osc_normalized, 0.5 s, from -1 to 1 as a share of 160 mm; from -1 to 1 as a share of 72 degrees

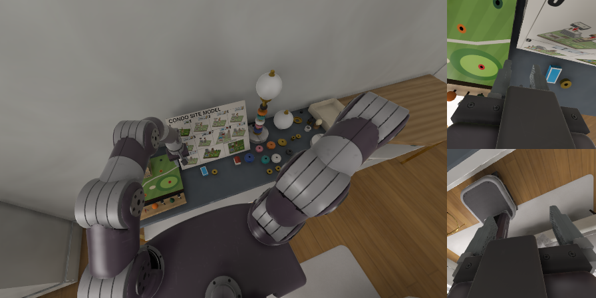R 139 -390 139, 1 -1 -100, -26 -97 1, 94. L 493 32 95, 1 1 -100, 4 -100 -1, 35. Base. Camera 8 -26 874, 52 -19 -83, -34 -94 0

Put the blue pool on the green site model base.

[0.000, 0.000, 0.000, 0.000, 0.000, 0.000, -1.00, -0.258, -0.577, -0.162, -0.006, 0.001, 0.016, 0.25, 0.000, 0.000, 0.000]
